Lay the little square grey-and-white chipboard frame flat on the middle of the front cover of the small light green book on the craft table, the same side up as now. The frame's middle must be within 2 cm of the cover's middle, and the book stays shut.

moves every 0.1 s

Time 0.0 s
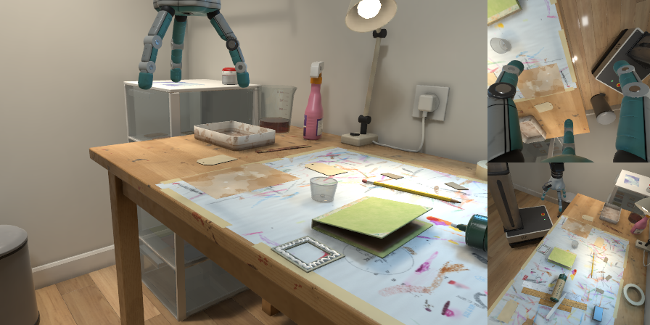C516 R476512395500600500401500510142t500418647i571541647m429541647e451450394

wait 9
R501500499500501500500
R506500495500504500500t500504500i497498500m503498500
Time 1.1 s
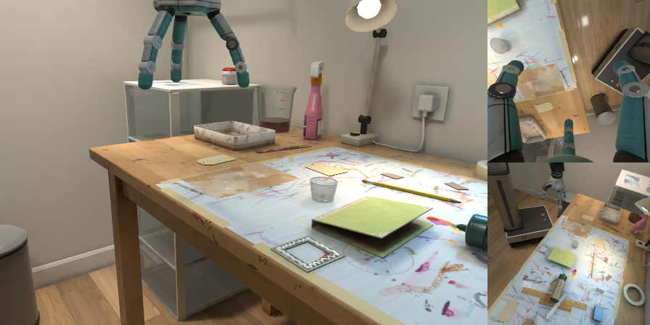C516 R477512395500600500401500511142t500418647i571541647m429541647e451450393

R512500489500508500500t500507500i494496500m506496500
R520500483500513500500t500510500i492495500m508495500
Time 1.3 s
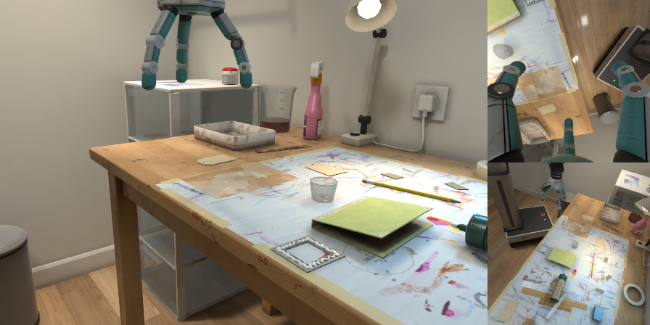C516 R479512392500600500401500516140t500422647i567539647m433539647e454450392

R525500478500516500500t500510500i491495500m509495500
R528500476500518500500t500509500i491495500m509495500
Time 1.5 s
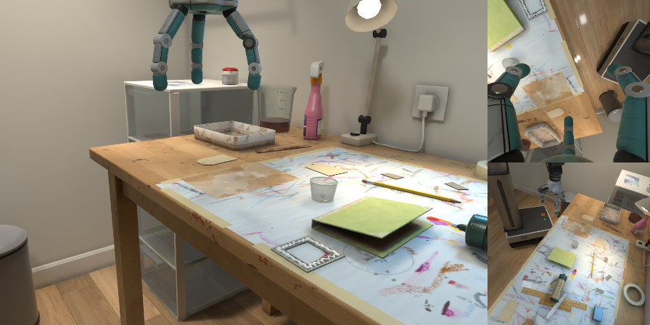C516 R484512388500600500404500528126t500429647i562535647m438535647e459450388

R528500475500519500500t500506500i491495500m509495500
R528500475500519500500t500505500i491495500m509495500
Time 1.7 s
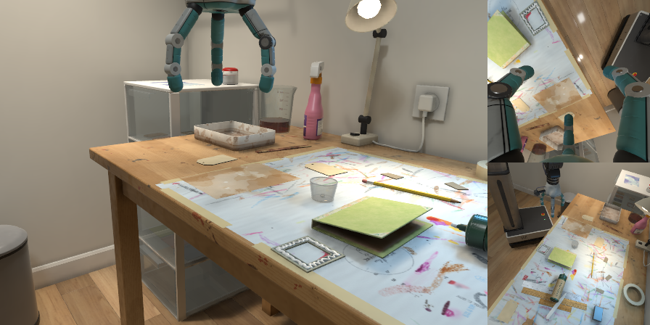C516 R490512382500600500409499541115t500434647i556532647m444532647e465450383

R528500475500518500500t500505500i491495500m509495500
R528500476500518500500t500507500i491495500m509495500
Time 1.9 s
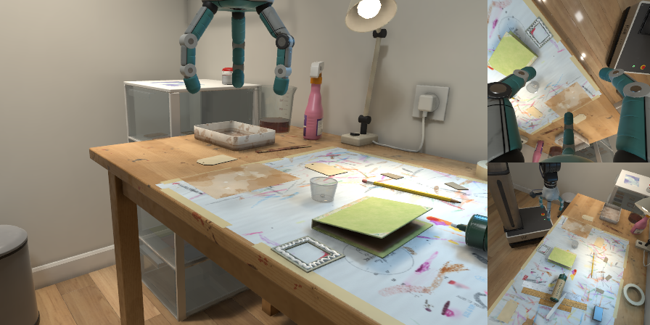C516 R496512377499600500415499553104t500437647i551529647m449529647e471450378

R528500476500518499500t500507500i491495500m509495500
R527500476499518499500t500508500i490495500m510495500
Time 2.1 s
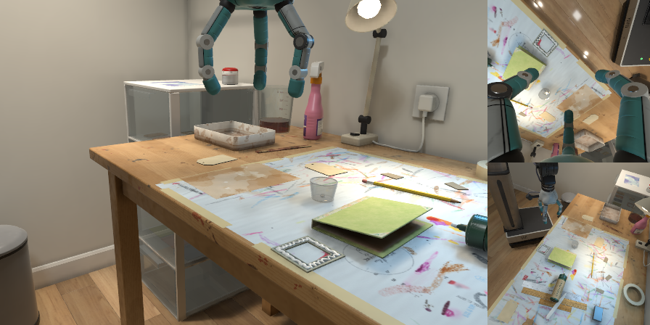C516 R502512372500600501423499564093t500442647i546526647m454526647e477450373

R526500477499517500500t500508499i490494496m510494496
R522500481500514500500t500508499i490494492m510494492
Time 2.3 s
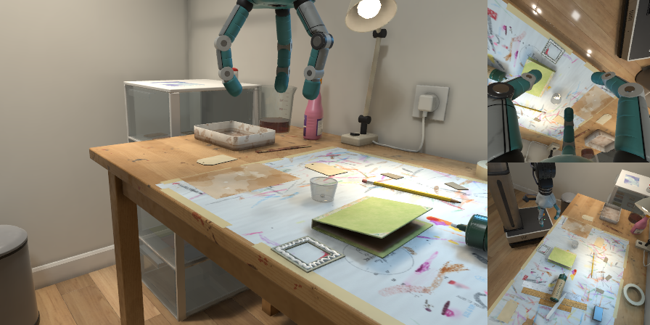C516 R508512367500600500432500574080t500447647i539523646m461523646e483450369

R517500485500511500500t500508500i490494489m510494489
R510500491500507500500t500509498i491495489m509495489
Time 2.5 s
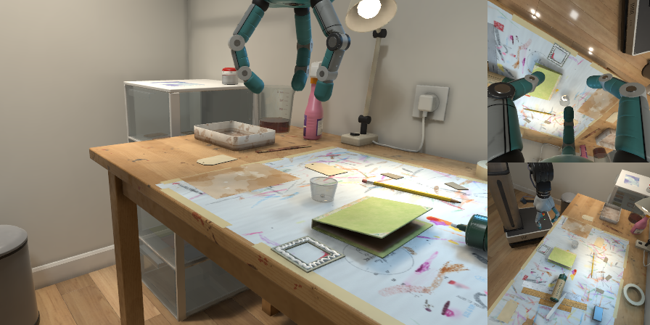C516 R512512363500600500439500579066t500452646i532519640m468519640e487450366

R505500496500504500500t500510494i491495493m509495493
Rt500511491i491495497m509495497
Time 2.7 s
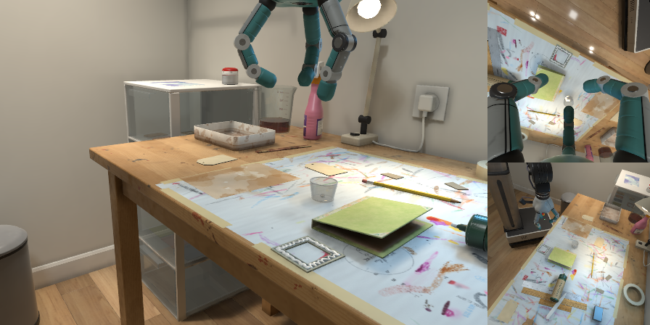C516 R513512362500600500442500581053t500458644i527515634m473516634e488450365

Rt500510488i496497499m504497499
R500500500t500510492i497498500m503498500
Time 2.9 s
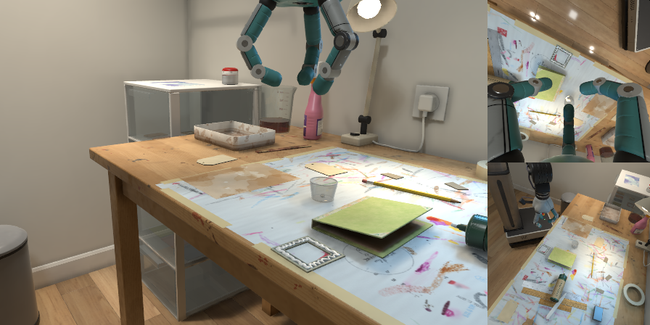C516 R513512362500600500442500581042t500465637i522513633m478513633e488450365

Rt500509496i498499500m502499500
Rt500507499
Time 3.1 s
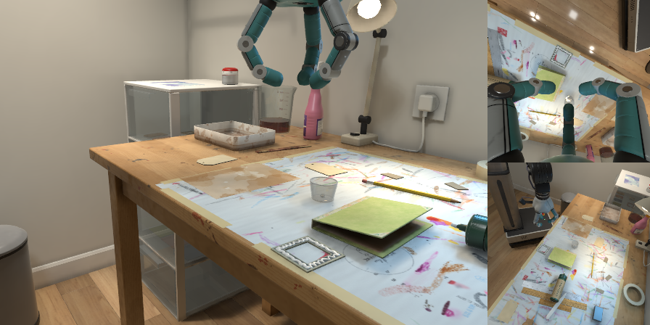C516 R513512362500600500442500581037t500471633i522512633m478512633e488450365

Rt500506500m502499500
Rt500497501i494497497m506497497
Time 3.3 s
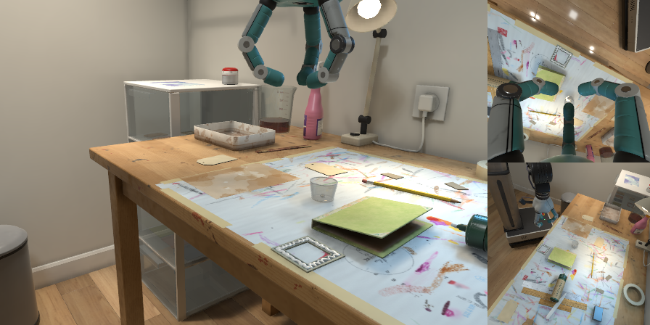C516 R513512362500600500442500581032t500475633i521512633m479512633e488450365

Rt500502500i499500500m501500500
R500502500
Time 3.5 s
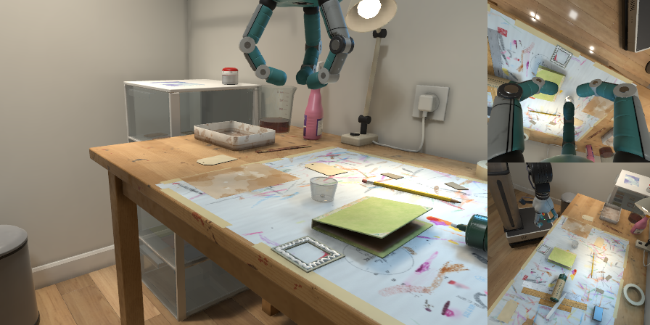C516 R513512362500600500442500581029t500474634i518511631m482510631e488450365

R500507500i502501501e500507500
R500514500e500514500
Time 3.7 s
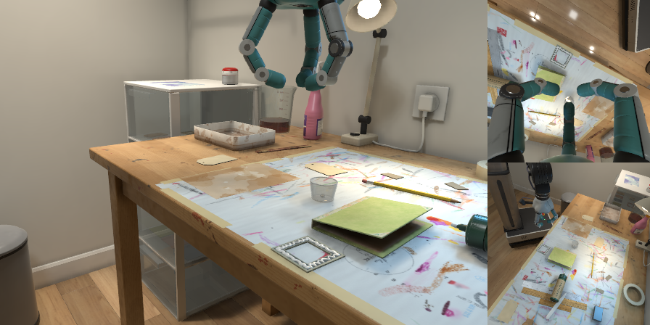C516 R513513362500600500442500581029t500477633i519511632m481511633e488452365

R500521500m499500500e500519501
R500526500e500522501
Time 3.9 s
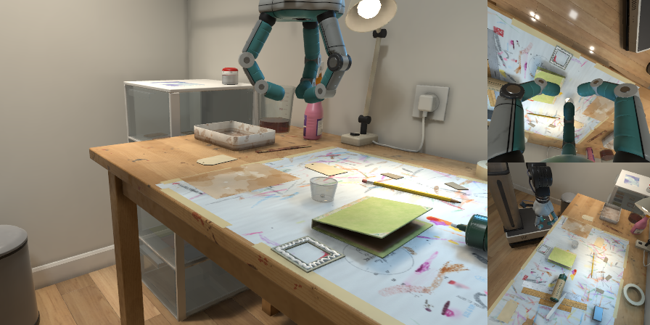C516 R513517362500600500442500581030t500477633i520512633m481512633e488456365

R500529500e500523501
R500529500e499522500
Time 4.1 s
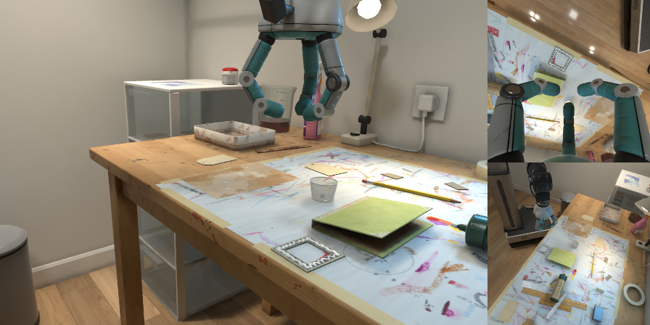C516 R513522362500600500442500581030t500477633i520512633m480511633e488461365

R500529500e499522500
R500528500e499522500
